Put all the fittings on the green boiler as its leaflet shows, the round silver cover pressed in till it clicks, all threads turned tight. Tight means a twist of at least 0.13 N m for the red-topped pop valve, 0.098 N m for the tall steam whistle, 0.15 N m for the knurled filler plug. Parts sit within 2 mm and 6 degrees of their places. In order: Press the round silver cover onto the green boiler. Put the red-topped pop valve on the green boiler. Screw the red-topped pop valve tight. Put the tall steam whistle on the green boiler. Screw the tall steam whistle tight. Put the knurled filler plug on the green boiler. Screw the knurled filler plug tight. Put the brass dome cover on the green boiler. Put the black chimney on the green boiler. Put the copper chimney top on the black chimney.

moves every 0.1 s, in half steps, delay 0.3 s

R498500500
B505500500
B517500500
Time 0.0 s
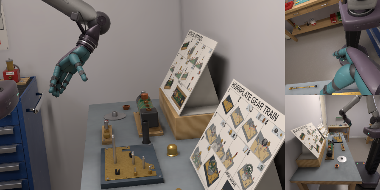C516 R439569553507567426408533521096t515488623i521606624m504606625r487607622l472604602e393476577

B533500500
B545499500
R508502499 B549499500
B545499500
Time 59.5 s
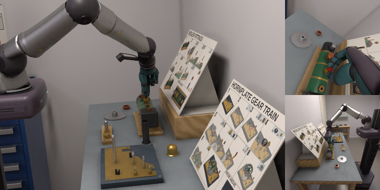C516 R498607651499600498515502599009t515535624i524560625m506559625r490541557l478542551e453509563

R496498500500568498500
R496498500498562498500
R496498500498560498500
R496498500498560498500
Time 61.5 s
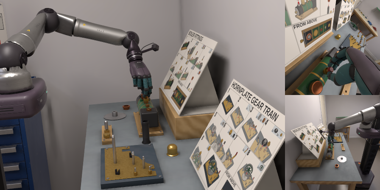C516 R497607652500600501522500402009t514535624i524560625m506559625r490542556l478542551e403531674

R498498498500606502500t506513496r500501500
R496498498502562504500
R496498500502524502500m500490496
hold
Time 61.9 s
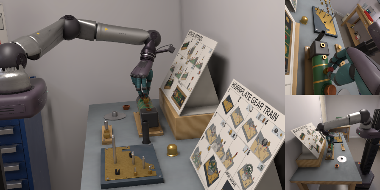C516 R498607652501600500443500418009t513536624i524559625m506561625r490542556l478542551e425538667

R496498500
Rt504511496i499495499m499491496
Rt502505498i499498499m500496498
R496498500500502500500t500499500i500501500m500501500
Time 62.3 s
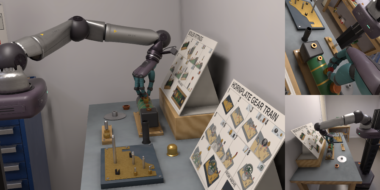C516 R498607652500600500423500436009t515535624i524559625m507561626r490543556l478542551e431539663

R496498500500500500500t500497500i500502500m500503500
R496498500500496500500t500496500i500504500m500504500
R496498498500464500500t500492500i500507500m500506500r500498502l500499501
R496500498502420500500i499507500m500504500r500499504l501498505
R496498500500384500500i500504501r500497505l500499504e399490551
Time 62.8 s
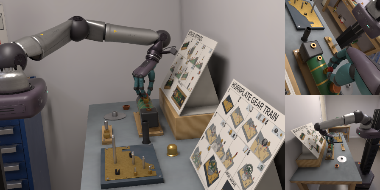C516 R498607652500600500423500436014t515533624i524562625m506564626r490543556l478542551e431539663

R496496500500366500500r500499506l500499503
R496496498498360500500t500500501i500499500l500500502
R496496496498358500500r500501503e369454528
R496496496498356498500r500500502l500500502
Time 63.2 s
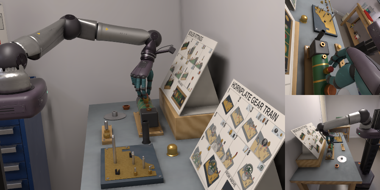C516 R498608652500600501460501408027t515526624i524569626m506568626r490540561l478540555e423537668

R494496495498356498500r500500502
R494504495498358498500l500500502
R497514494498358498500
R497520494500374498500l501500501
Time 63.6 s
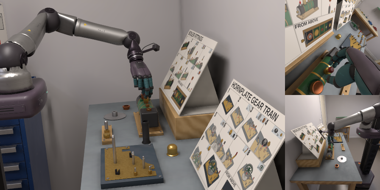C516 R498608652499600501542502409027t515526625i524567625m506568626r490540565l478540557e402530674

R497518494500394496500
R496516496500412496500l501499501
R498514500500424496500t500506500i500495500m500494500
R498506500502444498500
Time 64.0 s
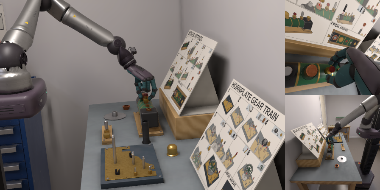C516 R497610651498600500594502467026t515526625i524567625m506568626r490540566l479540559e399507664

R500498502502466498500t500506500i500495500m500494500
R498494500502484498500t500506500m500494500
R498496500t500503499i500499500m500499499
Rt502515495i499494498m499493496r500500498l500500499
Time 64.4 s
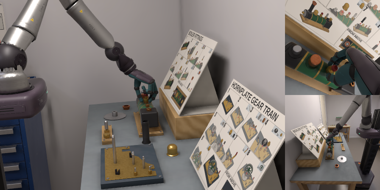C516 R497613651499600499600501508018t515531625i524564626m506563626r490540566l479539560e416491643

Rt503526490i498488496m499488494r500500497l500500497
Rt504526489i498488496m499487494l501500497
Rt504526490i498488496m500486494r500500497
R498498498500510500500t504526489i498488496r500500497l501501497
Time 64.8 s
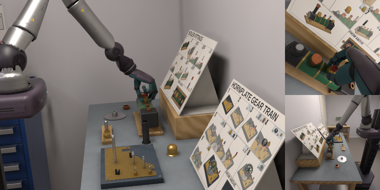C516 R497613651500600500599500513014t514533625i524562625m506562625r490540565l479539559e419489639

R498498498500522500500t504529487i498486495m500485493
R498498498500542500500t504531487m499485493r500500497l500500498
R498498498500558500500t505533484i497485494m498483491r500500497l500500498
R498498500500570500500t507535483i496484494m498482491l500500498
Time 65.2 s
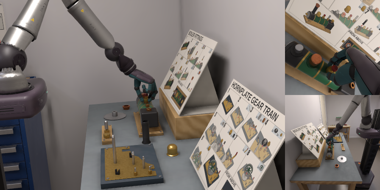C516 R497613651500600500600500510013t514533624i524561625m507561625r490540561l479539555e419490639

R500496500500574500500r500501498l500501498
R500496498500576498500
R500496498498576498500t511534484r499501499l500501499
R498496498498572498500
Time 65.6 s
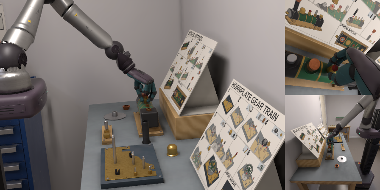C516 R497613652499600500597501476010t510535624i525560625m504561625r491540558l479540553e406500657

R498496496498564500500t515534483m501482491r499501499l500501499
R498496496500554500500
R497496494500544502500
R498496496500538500500t517534483i496484493r500502499
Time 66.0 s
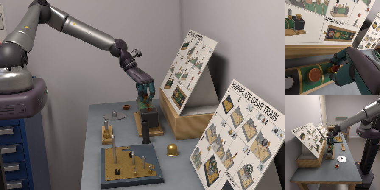C516 R497613652500600500578500437010t507535623i524559625m504561625r490541557l479541551e395520672

R500496498500534500500
R498496498500524500500
hold
R498496496t518533483i496482492
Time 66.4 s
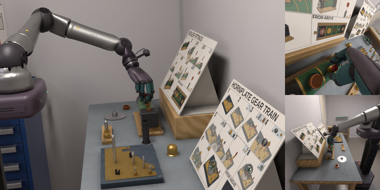C516 R497613652501600500559500419009t508536623i524560625m504560625r490543556l478542551e395529675

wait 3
Rt519534483i496481492
R499494494
hold
Rt519534482i494480490m502485492
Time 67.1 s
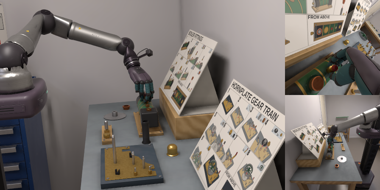C516 R497613652500600500553500415009t508536623i525560625m504560625r490543556l478542551e396531676

hold
hold
Ri491478489m499486493
Rt514527488i492482492m498489495
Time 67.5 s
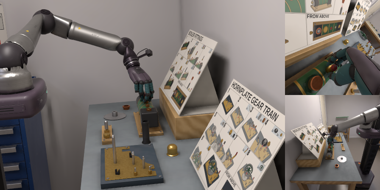C516 R497613651500600500552500415008t511535624i528559625m506558624r490543556l478542551e396531676

Rt505510497i497495498m499496498
Rt500499500i500501500m500501500
Rt501497500i501503500m501503500
Rt501496500i501505500m501505500
Rt503492500i498508500m500509500r500498503l500499504
Rt504493500i498505500m500509500r500499503l500499503
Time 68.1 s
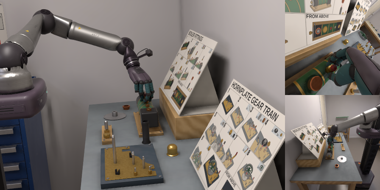C516 R497613651500600500552500415011t511533624i528560625m507559624r490543556l478542551e397531675

Rt503496500i497503500m499504500r500498506l501498505
Rt502500500i497501500r500499503l500500503
Rm499498501l500500503
Rr500500502l500500503
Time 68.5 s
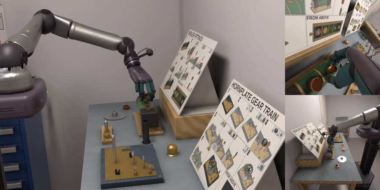C516 R498612651500600500552500415027t513525624i527567625m507568625r490542558l478541553e397531675

Rl500500502
Rr500500502
Ri499500501r500500502l501500501
Rr500500502
